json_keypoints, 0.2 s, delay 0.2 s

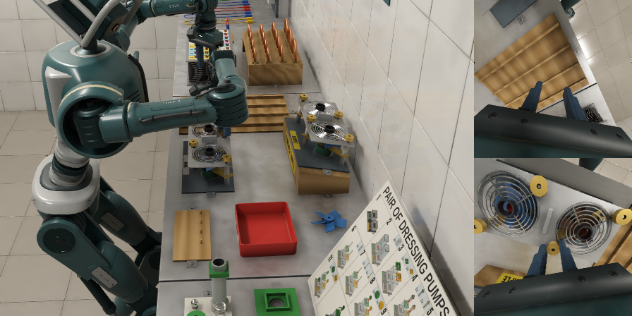R 372 34 105, 0 -1 -100, -46 89 -1, 25. L 347 350 177, -1 0 -100, -66 75 1, 42. Base. Camera 224 -1543 942, 10 86 -51, 99 -12 0
{"right": {"points": [371.7, 35.5, 225.1, 381.8, 14.4, 105.3, 361.4, 53.9, 104.9]}, "left": {"points": [347.9, 349.8, 297.4, 326.6, 373.3, 177.7, 367.4, 327.2, 177.2]}, "base": [0.0, 0.0, 0.000]}

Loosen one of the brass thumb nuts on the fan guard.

{"right": {"points": [372.3, 36.9, 226.0, 382.8, 31.0, 106.2, 364.9, 39.9, 105.8]}, "left": {"points": [348.2, 350.3, 296.8, 326.8, 373.8, 177.1, 367.7, 327.7, 176.6]}, "base": [0.0, 0.1, 0.000]}
